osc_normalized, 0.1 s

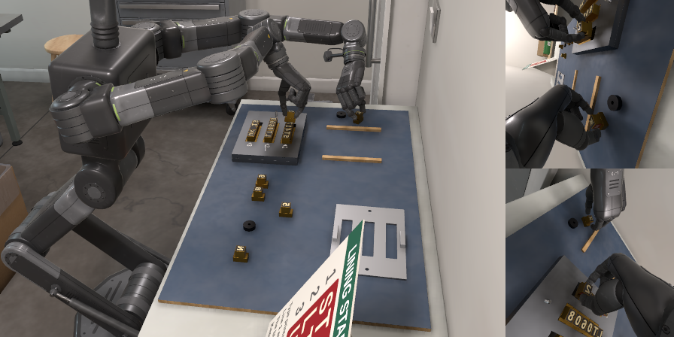R 464 143 951, -15 -25 -96, 99 1 -16, 7, tips 15 31 124, 16 61 126, 7 45 64, -10 42 56, -22 41 51. L 644 221 920, 44 -24 -87, 48 88 0, 17, tips 15 -24 124, 15 -70 126, 7 -43 74, -10 -41 66, -22 -39 59. Base. Camera 639 -1217 1670, -18 82 -55, 98 18 -5

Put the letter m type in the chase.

[0.002, -0.002, -0.018, 0.000, 0.000, 0.000, 1.00, 0.000, 0.000, 0.000, 0.000, 0.000, 0.000, 0.000, 0.000, 0.000, 0.000, 0.000, 0.000, 0.000, 0.000, 0.000, -0.001, -0.002, -0.009, 0.000, 0.000, 0.000, 0.76, 0.000, -0.025, 0.000, 0.000, 0.031, 0.000, 0.000, 0.000, 0.000, 0.000, 0.000, 0.000, 0.000, 0.000, 0.000, 0.000, 0.000, 0.000]
